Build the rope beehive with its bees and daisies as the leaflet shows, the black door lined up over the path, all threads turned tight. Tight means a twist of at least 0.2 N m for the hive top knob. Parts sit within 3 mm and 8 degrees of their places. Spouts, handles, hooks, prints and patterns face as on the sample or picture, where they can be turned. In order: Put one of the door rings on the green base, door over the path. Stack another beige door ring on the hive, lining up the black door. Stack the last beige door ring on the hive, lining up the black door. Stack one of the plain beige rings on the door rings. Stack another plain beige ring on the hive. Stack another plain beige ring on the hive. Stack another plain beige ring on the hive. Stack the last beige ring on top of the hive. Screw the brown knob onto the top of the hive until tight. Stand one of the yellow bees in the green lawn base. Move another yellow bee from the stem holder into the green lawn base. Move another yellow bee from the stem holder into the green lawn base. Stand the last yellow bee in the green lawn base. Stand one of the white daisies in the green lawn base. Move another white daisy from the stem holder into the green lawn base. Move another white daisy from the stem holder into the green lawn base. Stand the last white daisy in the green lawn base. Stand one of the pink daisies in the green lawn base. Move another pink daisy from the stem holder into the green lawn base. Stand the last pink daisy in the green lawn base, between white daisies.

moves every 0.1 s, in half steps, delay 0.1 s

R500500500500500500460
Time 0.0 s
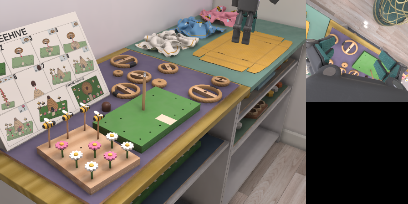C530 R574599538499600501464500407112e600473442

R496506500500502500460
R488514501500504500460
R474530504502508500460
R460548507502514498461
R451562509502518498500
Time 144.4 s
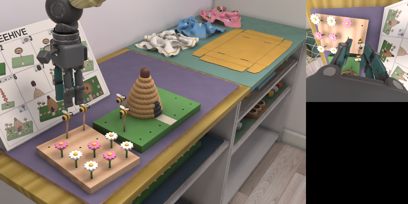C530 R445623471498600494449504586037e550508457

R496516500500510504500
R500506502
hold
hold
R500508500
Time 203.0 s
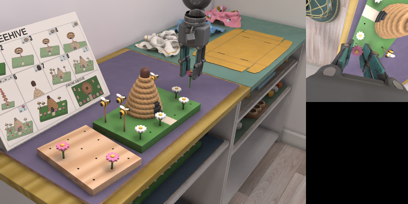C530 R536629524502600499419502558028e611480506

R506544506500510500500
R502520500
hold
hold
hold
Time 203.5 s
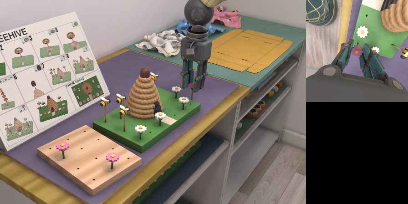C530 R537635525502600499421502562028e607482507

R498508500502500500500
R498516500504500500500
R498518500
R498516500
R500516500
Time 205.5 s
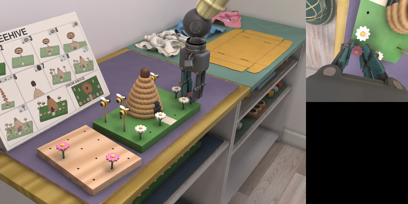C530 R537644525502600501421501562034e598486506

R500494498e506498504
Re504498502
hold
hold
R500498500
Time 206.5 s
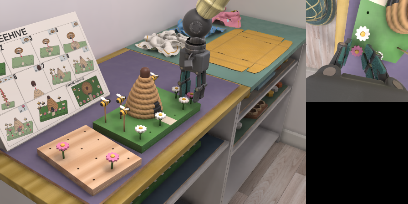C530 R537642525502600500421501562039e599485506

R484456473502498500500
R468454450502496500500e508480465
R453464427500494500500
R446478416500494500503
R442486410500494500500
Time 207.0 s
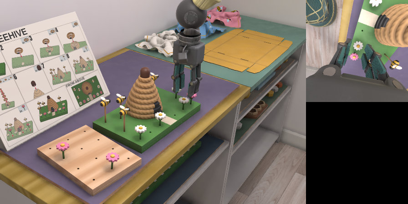C530 R525633508502600502419501558042e598481496

R439490406500494500500e461502455
R441494408498494500500e461506459
R440496410498494500500e461508455
R439496408500494500500e461510453
R439496406500494502500
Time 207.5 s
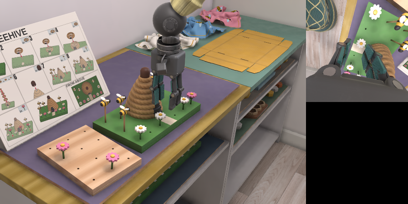C530 R510631486503600502416501554042e587482481

R441496408498494502500
R442496410498494502500
R440496410e461516455
R439498408500494500500e459518457
R440500410500494500500e459522453
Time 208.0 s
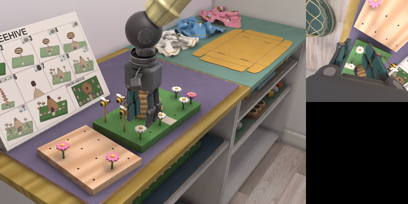C530 R494630461502600502413500549042e576486467

R442506410498494502500
R444512414498494502500
R451518425500494502500
R469526452
R486526477e478520496
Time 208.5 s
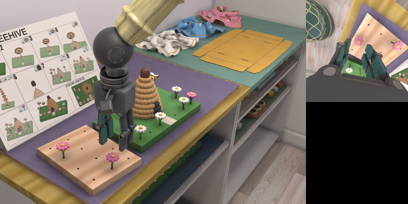C530 R480634441501600503411500545042e565493453

R498516494498498500500e487510509
hold
hold
R500500500
hold
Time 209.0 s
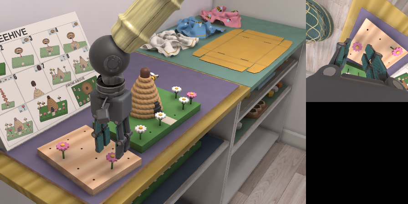C530 R480636440501600502410500544042e563494454

hold
R502500502
hold
R500500502
hold
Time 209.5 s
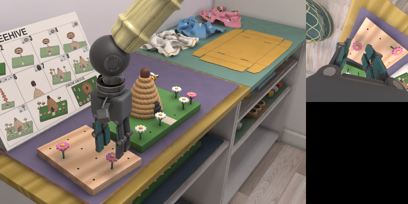C530 R480636440501600502410500544042e563494455

hold
hold
R500508500
R500516500
R500526500
R500530500502500500500
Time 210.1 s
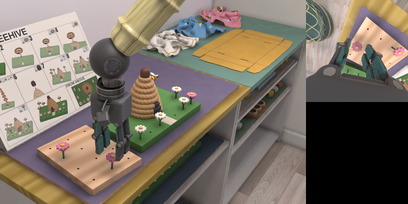C530 R479640440501600502410500544042e561496454

R500526500
R500518498
R502510500
hold
R500500500
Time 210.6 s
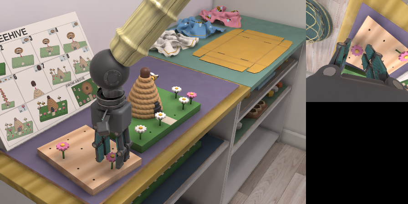C530 R480644440501600503410500544042e559498453

R500500500500500500475
R500500500
hold
hold
hold
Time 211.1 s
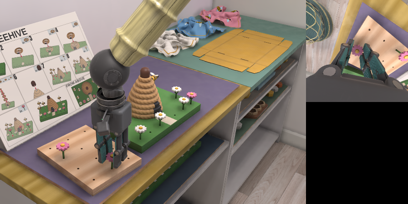C530 R480644440501600503410500544028e559498453

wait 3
R500500498
hold
hold
R500486498
R502468500
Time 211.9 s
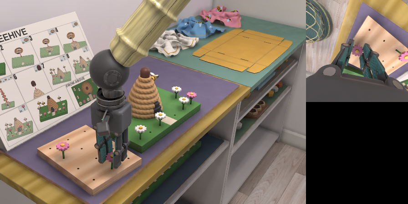C530 R480643440502600503410500544028e560498452

R509446513498502500500e534472524
R520432531498504500500e547462537
R534436554498506498500e553458548
R545450573498506498500
R552468583498506498500
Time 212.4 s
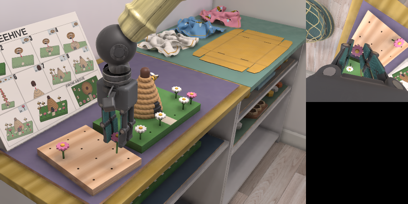C530 R487628451501600501412501548028e572488462

R554478588498508496500
R556484588498508496500e546478559
R556488588500506498500e546482561
R556492590500506498500
R556494590498506498500
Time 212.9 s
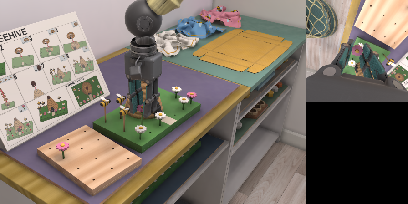C530 R501624472503600499415503553028e586482478

R554496588498506498500e546488555
R556498588500508498500e544492553
R556506588500508498500e540496551
R554516586500506498500e532502550
R545536575500506498500e513512545
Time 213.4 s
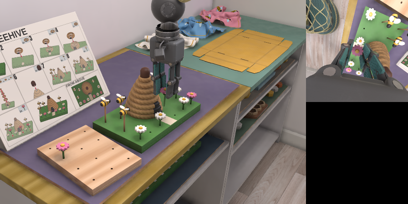C530 R516624497504600497419505558028e598480494

R534548558498506498500
R520546533500504498500
R507534512
R500518498
hold
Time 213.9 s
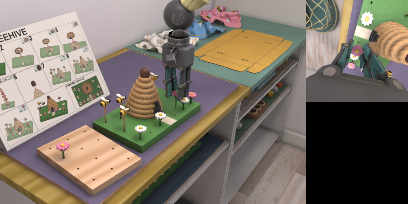C530 R523635507505600496421507561028e595484499

hold
R500498500
hold
hold
R500508500
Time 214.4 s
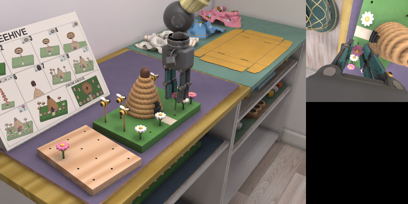C530 R523635507505600496421506561028e595484499

R500516500502502498500
R500518498
R500516498
R502516500
R500516500
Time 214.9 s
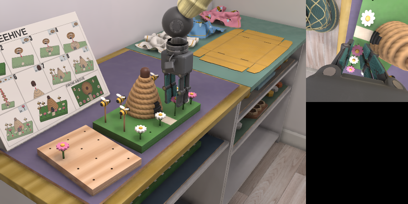C530 R523640507506600497421507562028e591486499

R500510500
R500504498
hold
hold
R500510500
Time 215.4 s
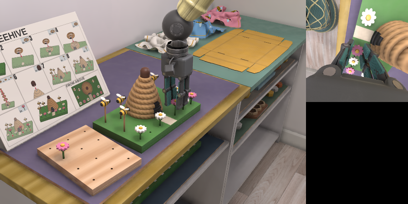C530 R523641507506600497421506562028e590486498

R500518500
R500522500e487510509
R500522498e487510509
R500516498e490508505
Re496504500
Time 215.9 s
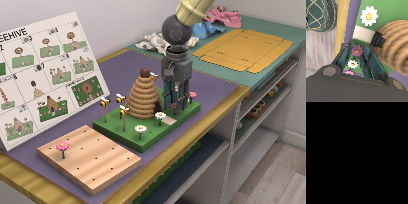C530 R523644507505600497421506562028e587488500

hold
hold
R502504500500500500512
R502502500
hold
hold
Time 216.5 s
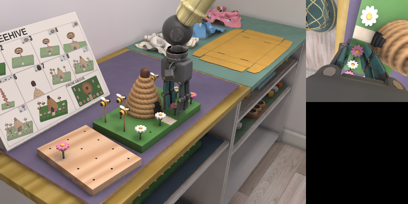C530 R523645507505600497421506561040e587488499

hold
hold
hold
R500486500
R500468498
R496442496500498500500e540474495
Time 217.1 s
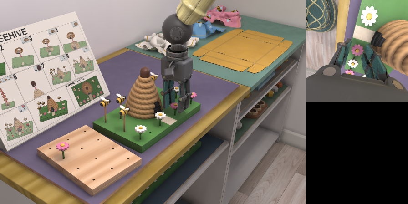C530 R523640507505600497421506561040e590486499

R491422493502494500500e551468490
R477412484502492502500
R462414469500492502500
R443434454500490500500
R428456445500490500500e476500472
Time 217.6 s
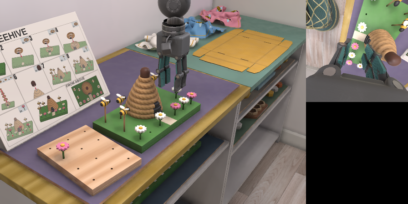C530 R515620501504600498417505556040e598480493

R420480439500492502500e456510471
R417496438500492502500e444518470
R417508436500490502500e436524470
R417516436500492502500e434528469
R419518435500492502500e434532467
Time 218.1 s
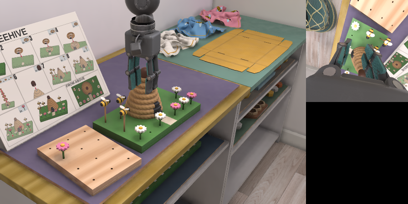C530 R490619482503600499413503548040e583485484

R419520435500492502500e436536468
R417520436500494504500e436538468
R417520438500494504500
R419520437500492502500
R419522437500492502500
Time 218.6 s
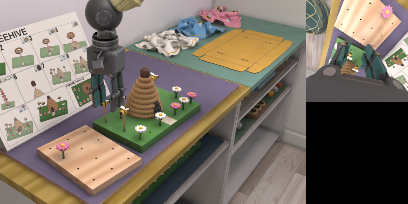C530 R470624467503600500410502543040e565495474

R419526437500492504500e440548468
R421528437500492504500e442552470
R428534445500494504500
R438540450500494502500
R462536469500494502500
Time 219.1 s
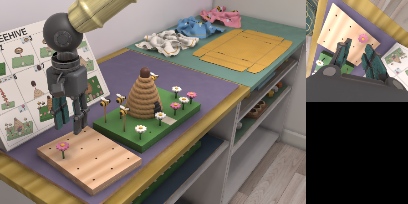C530 R450632452501600501407501537040e549510465

R483530487
R496516500
hold
hold
hold
R500506500
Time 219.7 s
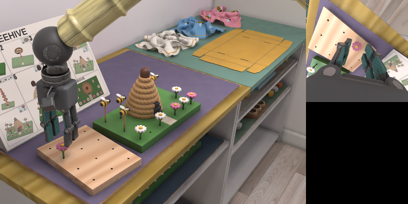C530 R447636450500600501406500535040e547513464

R500514498
R500524498498500500500
R502530498
R502528500
R500520498
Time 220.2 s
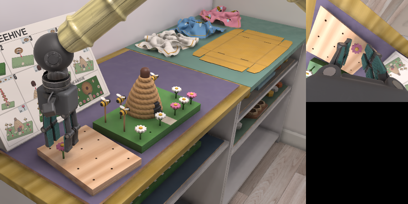C530 R447643450500600500406500535040e544515464

R500508498
R500502500
R500498500500500500477
R500500500
hold
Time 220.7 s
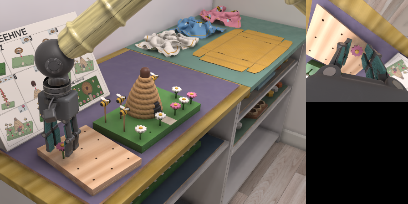C530 R447644450500600500406500535030e544516464

hold
hold
hold
R500488500e505494508
R502472502e513484507
R513448507500502502500e526466506
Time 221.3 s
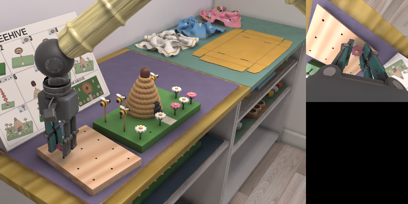C530 R447641450500600500406500535028e545515464

R527432514500506500500e541452507
R550432529500510500500e553440514
R571448541500512500500e562436520
R582464548500512500500e564438524
R586474550500512498500e562446524
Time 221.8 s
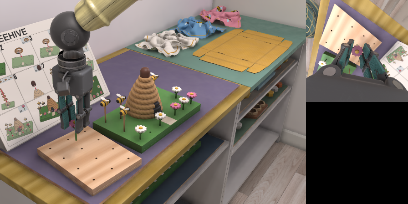C530 R460627457499600500409499543028e560499469

R588482552502512498500e562450524
R588488552502512498500
R588492552500512500500
R588498552500512500500
R588506552500512498500e554470522
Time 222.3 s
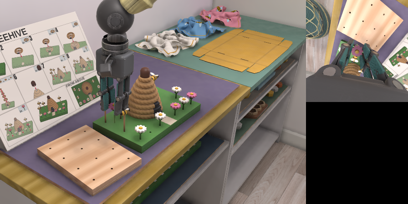C530 R484623471498600500415498552028e577486474

R586516550502512498500e546476521
R573534541502512498500
R554548532500510500500
R529546516500506500500
R510534505500504498500
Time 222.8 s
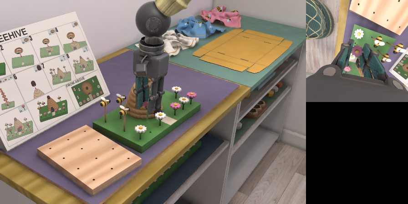C530 R503632481498600500421499561028e582484479

R500516500
R498504500
hold
hold
R500508498502500500500
